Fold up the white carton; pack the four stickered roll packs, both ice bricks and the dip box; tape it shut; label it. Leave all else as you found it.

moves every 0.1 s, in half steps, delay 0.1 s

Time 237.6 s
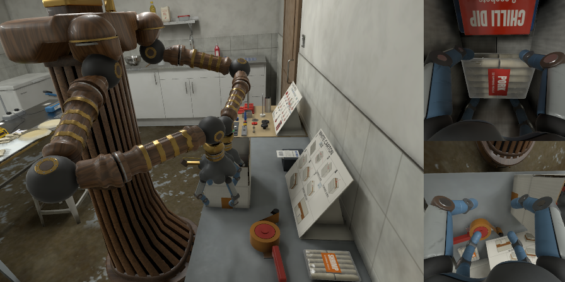C526 R493646447504597525581482556104t500438679i562500679m500562679r438500679e398580380 L500679505499600501581500559143t500584679i578508678m492421679r418493679e525569599

L500504502t500501500i501500500m500499500r499500500
Lt500501500m500499500
Lt500502500i502499500m501498500r499501500
Lt500502500i502498500m501498500r498502500
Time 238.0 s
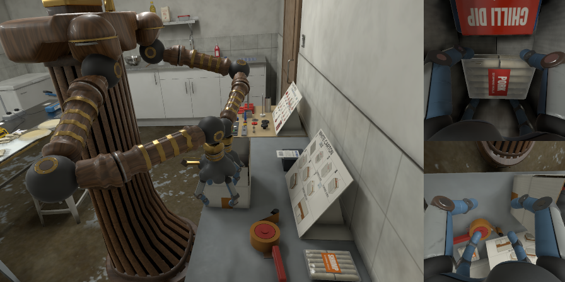C526 R493646447504597525581482556104t500438679i562500679m500562679r438500679e398580380 L500680505500600500581500559147t500586679i579510678m491419679r416491679e525571599

L498500502t500505500i507497501m503494501r495503501
Lt500510499i515495500m505487500r488505500
Lt500512499i517492500m507486500r486507500
Lt500506500i510494500m505491500r492505500
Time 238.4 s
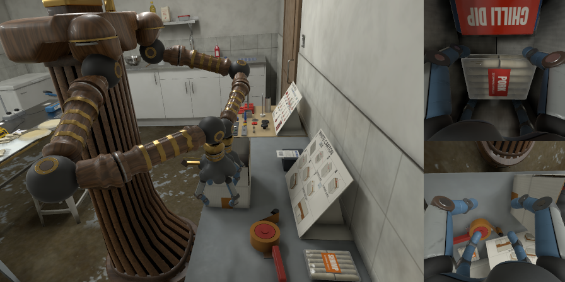C526 R493646447504597525581482556104t500438679i562500679m500562679r438500679e399580380 L500681505500600500581500559165t500594679i591506679m495409679r407495679e525571599

Lt500501500m503497500r498503500
Lt500498500i500499500m502500500
Li499499500
hold
R499496496498496498500t500497500i503500500m500503500r497500500 L500496502
R501480464491472495500t500492500i508500500m500509500r492500500 L500486502
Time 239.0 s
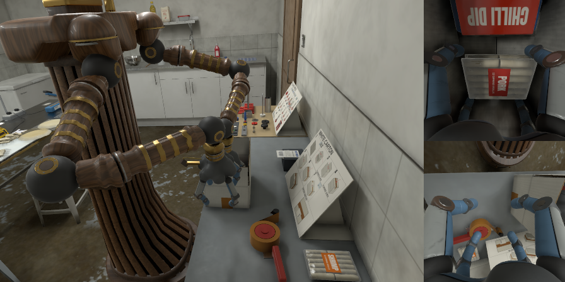C526 R493646447504597525581482556104t500438679i562500679m500562679r438500679e398580380 L500680505500600500581500559173t500596679i597500679m500404679r403499679e525571599

R507468430483444490500t500487500i514500500m500514500r486500500 L498474502
R538482428481434489500t500484500i517500500m500517500r483500500 L497452504
R568502442479432493500t500483500i518500500m500517500r482500500 L497430504e511458508
R585510451478432495500t500483500i518500500m500518500r482500500 L502406502e513442506
